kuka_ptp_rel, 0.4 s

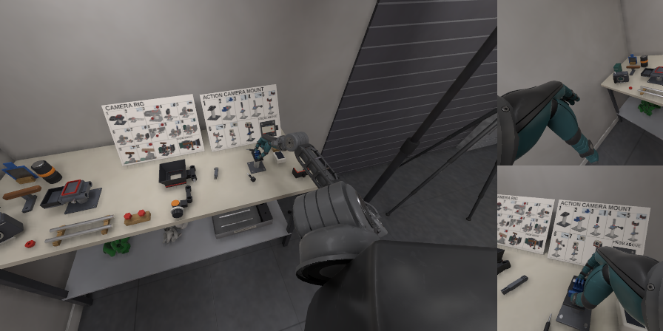R joints -39 16 75 106 60 -53 18, 169 -754 955, 51 4 -86, 32 -94 14, 16, tips 14 24 124, 16 65 125, 7 45 62, -10 43 56. L joints 79 24 -47 93 47 -94 48, 631 81 1276, 13 -15 -98, -99 5 -14, 96, tips 15 12 123, 21 -106 124, 4 -106 125, -13 -107 122. Torso joints 405. Base. Head -86 46. Camera 166 -80 1570, 5 -69 -72, -100 -7 0

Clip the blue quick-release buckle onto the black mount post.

R: PTP_REL {A1 0.31, A2 0.81, A3 -0.14, A4 -0.86, A5 -0.19, A6 0.19, A7 -0.11}
R: GRIP(0.8)
L: PTP_REL {A1 0.05, A2 -0.12, A3 -0.03, A4 -0.14, A5 -0.05, A6 0.06, A7 0.02}
